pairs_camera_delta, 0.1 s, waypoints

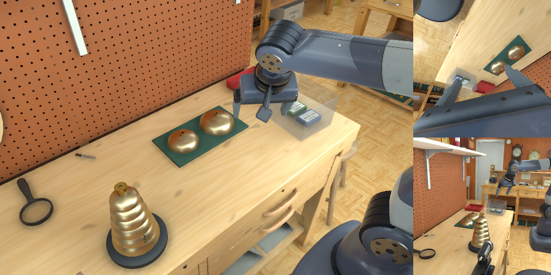R 125 -62 730, 0 40 92, -100 5 -2, 101. Base. Camera 715, -2 -74 -67

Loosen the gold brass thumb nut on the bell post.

position x=-40 y=+17 z=-16 rotation rx=-1.8 ry=+1.2 rz=+1.0 grip=-13
